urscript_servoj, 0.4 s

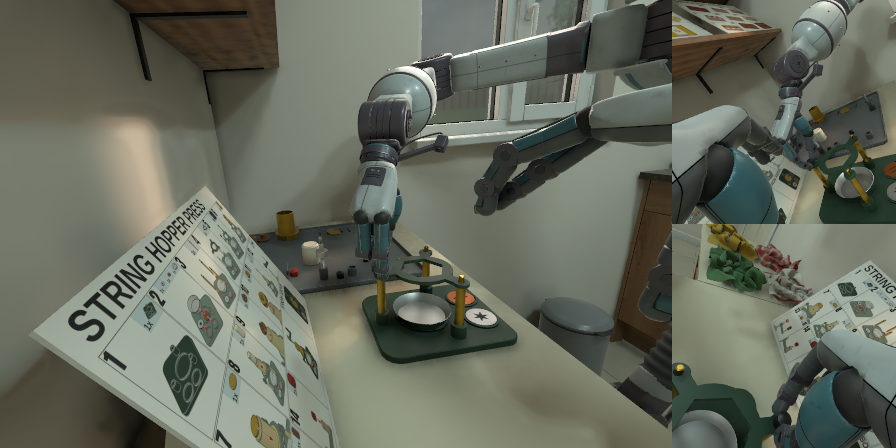R joints 106 42 -104 106 82 -39 3, 668 -20 124, 1 -1 -100, 45 89 0, 0, tips 17 45 151, 30 72 155, 9 56 79. L joints -21 110 16 133 44 2 40, 534 192 234, 26 -36 -90, -51 73 -45, 119, tips 21 14 152, 30 -130 154, 6 -130 154. Torso joints 519. Base. Camera 742 435 344, -1 -95 -30, -100 4 -7
servoj([1.8442, 0.7256, -1.8223, 1.8464, 1.4287, -0.6760, 0.0591]) # right
rq_move(255) # right
set_thumb([0.017, 0.045, 0.151]) # right
set_index([0.030, 0.072, 0.155]) # right
set_middle([0.009, 0.056, 0.079]) # right
servoj([-0.3699, 1.9173, 0.2749, 2.3151, 0.7683, 0.0395, 0.7010]) # left
rq_move(0) # left
set_thumb([0.021, 0.014, 0.152]) # left
set_index([0.030, -0.130, 0.154]) # left
set_middle([0.006, -0.130, 0.154]) # left
set_torso([0.519])
set_base([0.000, 0.000, 0.0000])

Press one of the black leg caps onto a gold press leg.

servoj([1.8457, 0.7297, -1.8204, 1.8567, 1.4103, -0.6787, 0.0830]) # right
set_thumb([0.017, 0.043, 0.151]) # right
set_index([0.030, 0.073, 0.155]) # right
servoj([-0.3618, 1.9183, 0.2710, 2.3165, 0.7689, 0.0395, 0.7023]) # left
set_thumb([0.021, 0.013, 0.152]) # left
set_base([0.000, 0.000, 0.0003])
